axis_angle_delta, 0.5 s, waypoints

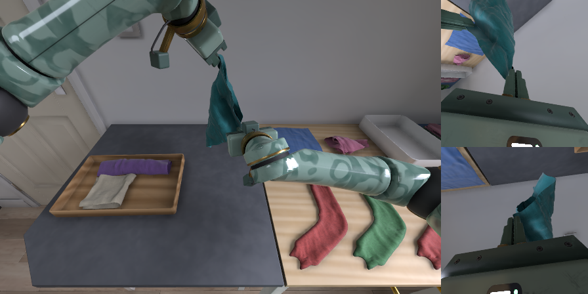R 600 -61 194, 92 12 -38, -16 99 -6, 2. L 639 17 374, 67 -28 -69, 67 62 40, 2. Base. Head 0 42. Camera 193 0 500, 74 0 -67, 0 -100 0

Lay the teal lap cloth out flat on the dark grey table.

right position: 1.7 -2.7 3.9; rotation: -0.85 0.27 0.45 33.8; gripper: 0.0
left position: 0.1 3.6 -2.6; rotation: 0.86 0.19 -0.48 16.5; gripper: 0.5
base: 0.0 0.0 0.0
